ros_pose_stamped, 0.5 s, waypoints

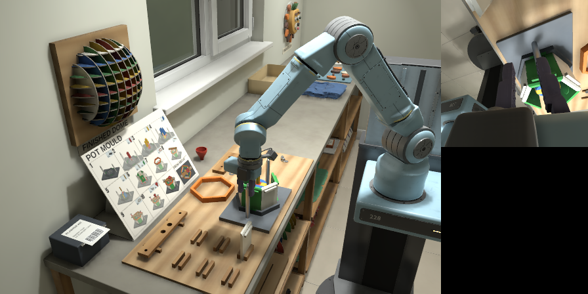R 357 -391 165, 0 0 -100, -19 -98 0, 25. Base. Camera 1232 -65 784, -80 -38 -45, -42 91 -2
pose: {position: {x: 0.3574, y: -0.3910, z: 0.1652}, orientation: {x: -0.996, y: 0.093, z: 0.002, w: 0.001}}
gripper: {position: 0.0249}
base: {forward: 0.0000, left: 0.0000, turn_left: 0.000}

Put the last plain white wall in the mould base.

pose: {position: {x: 0.4426, y: -0.3565, z: 0.1239}, orientation: {x: -1.000, y: 0.008, z: 0.000, w: 0.000}}
gripper: {position: 0.0243}
base: {forward: -0.0001, left: 0.0000, turn_left: 0.000}
